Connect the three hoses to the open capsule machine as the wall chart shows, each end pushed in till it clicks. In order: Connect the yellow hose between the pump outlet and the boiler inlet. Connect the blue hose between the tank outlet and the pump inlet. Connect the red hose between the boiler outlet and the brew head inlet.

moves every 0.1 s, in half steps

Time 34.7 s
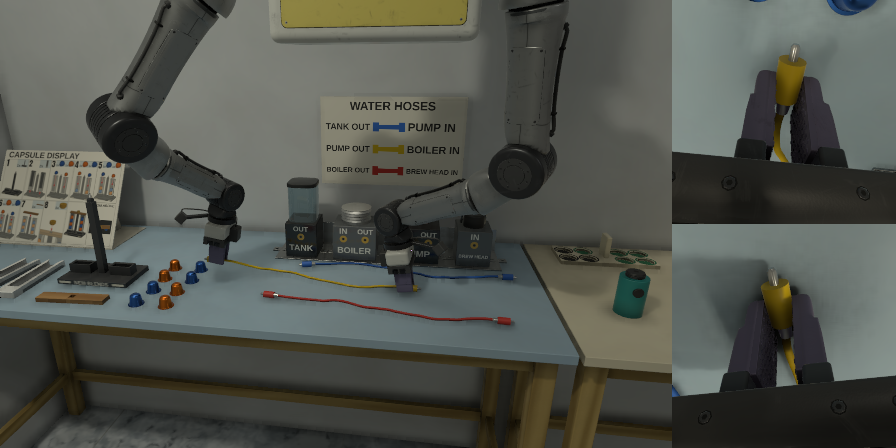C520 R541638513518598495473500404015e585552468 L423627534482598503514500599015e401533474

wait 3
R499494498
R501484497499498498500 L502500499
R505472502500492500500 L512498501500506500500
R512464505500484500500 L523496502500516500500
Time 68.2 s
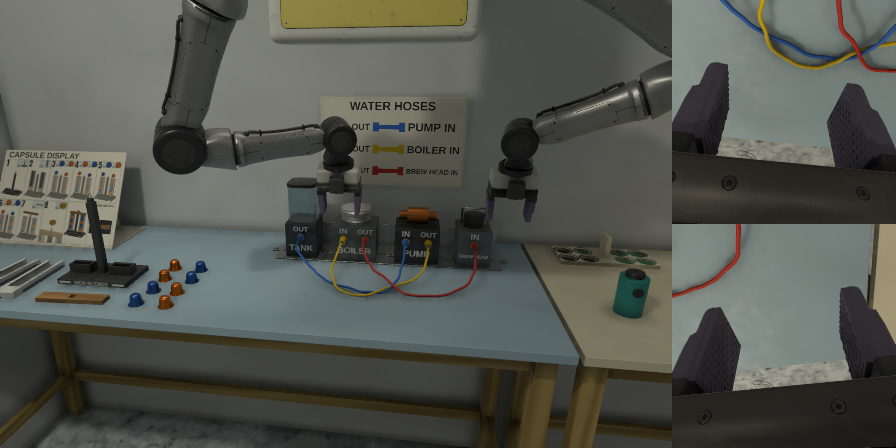C520 R595589505503598519599500484070e656505460 L502590521503598519599500484070e421543492

hold
hold
hold
hold
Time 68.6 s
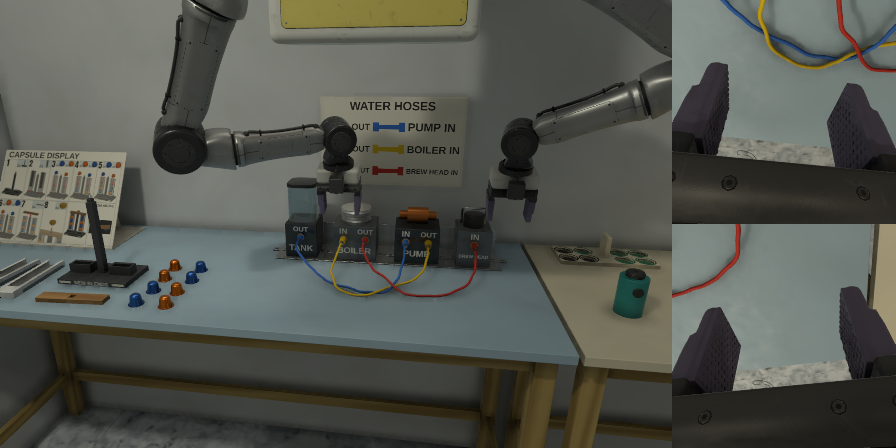C520 R595590505503598519599500484070e656505460 L502590521503598519599500484070e421543492

hold
hold
hold
hold
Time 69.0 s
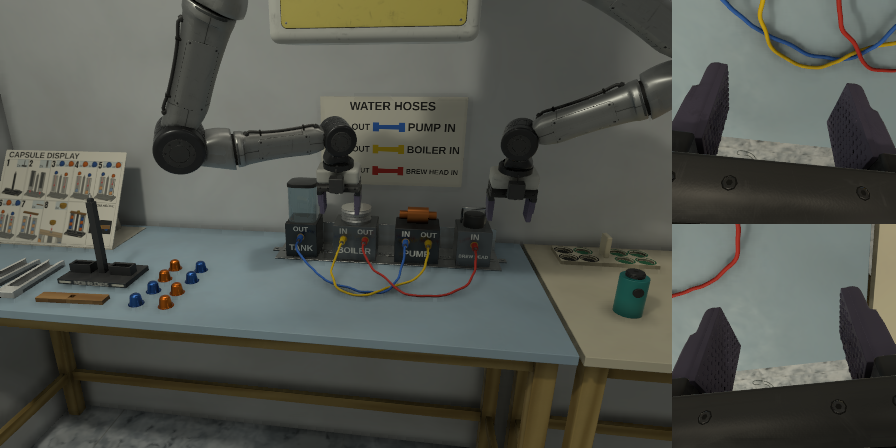C520 R595590505503598519599500484070e656505460 L502590521503598519599500484070e421543492

done
